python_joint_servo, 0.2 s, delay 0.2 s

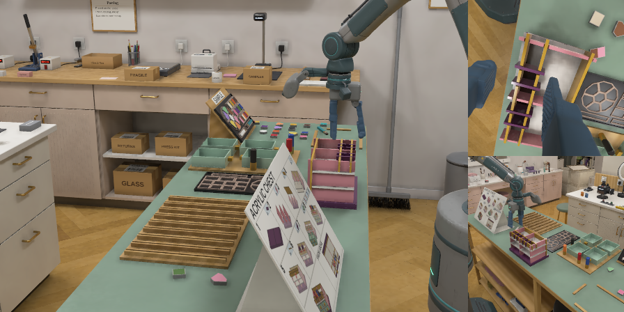R joints 33 22 108 0 50 51, 452 -271 1061, 0 0 -100, 99 11 0, 60. Torso joints 235. Base. Camera 203 1395 1522, 30 -91 -30, -95 -31 -1
arm.servo_j([0.573, 0.380, 1.893, 0.005, 0.868, 0.885])
arm.gripper.move(0.060)
torso.move(0.235)
base.move(0.000, 0.000, 0.000)

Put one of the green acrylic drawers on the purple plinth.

arm.servo_j([0.574, 0.382, 1.892, 0.005, 0.869, 0.884])
base.move(0.001, -0.008, 0.000)
